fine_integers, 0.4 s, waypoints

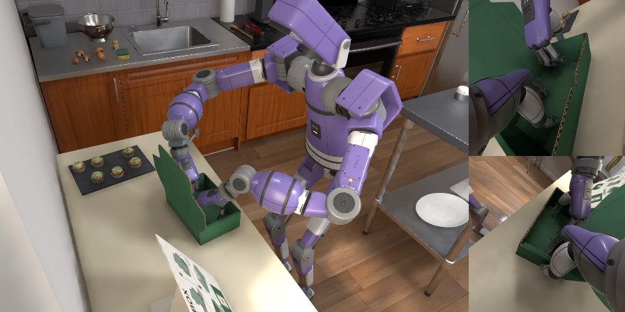R 519 -104 887, 0 -22 -97, 2 97 -22, 16, tips 15 32 123, 21 61 123, 4 64 124, -12 66 121. L 514 36 867, 1 0 -100, -73 68 0, 50, tips 15 -15 124, 21 -79 125, 4 -81 125, -12 -81 121. Base. Camera 947 782 1772, -46 -65 -60, -84 54 5
51894,-10416,88710,273,31203,-3551,1553,1506,3157,12260,2106,6067,12339,430,6353,12359,-1222,6577,12095,51360,3589,86718,-12465,28776,-45,5028,1537,-1474,12413,2087,-7928,12529,410,-8077,12509,-1218,-8080,12139,0,0,0

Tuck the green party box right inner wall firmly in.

51972,-10794,88183,58,31416,-1289,0,1622,4263,11963,2025,5551,12256,430,6010,12337,-1221,6463,12096,51294,3700,85127,-12514,28763,-26,3528,1837,-2425,12321,2088,-8083,12555,359,-8078,12613,-1216,-8097,12141,4,-25,-3
